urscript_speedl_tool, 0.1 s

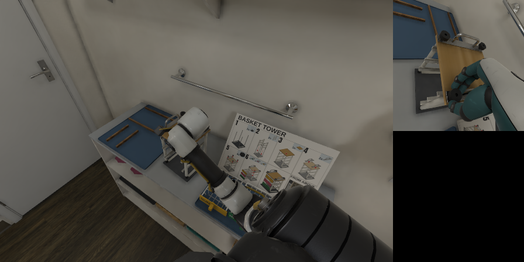R -48 533 496, 0 100 1, -25 -1 97, 19, tips 14 29 124, 24 63 125, 6 63 125, -10 42 56, -22 41 51. Base. Head -43 43. Camera 786, 0 68 73, 100 0 0

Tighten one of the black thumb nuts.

speedl(in_tool([0.008, 0.001, 0.003, -0.02, 0.03, -1.43]), a=5)
rq_move(191)
set_thumb([0.000, -0.016, 0.002])
set_index([0.001, 0.016, 0.002])
set_middle([0.000, 0.017, 0.002])
set_ring([0.000, 0.000, 0.000])
set_little([0.000, 0.000, 0.000])
set_base([0.000, 0.000, 0.00])
set_head([0.00, 0.00])
